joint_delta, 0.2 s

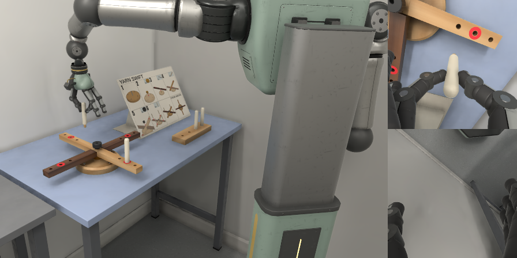R joints -15 2 -2 123 6 -108 -93, 366 -237 905, 1 0 -100, 0 100 0, 126, tips 0 -75 145, 23 74 147, 0 74 147, -23 74 147. L joints 101 75 -122 68 -70 12 -35, 452 647 1010, 1 -2 -100, 49 87 -2, 10, tips 0 14 144, 23 -80 145, 0 -13 146, -23 -78 145. Torso joints 885. Base. Camera -853 467 1477, 90 -19 -39, -18 -98 5

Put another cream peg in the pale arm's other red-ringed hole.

R500500500499500501499500 L471483491406516540434490t500475487i500500500m500538475r500500500
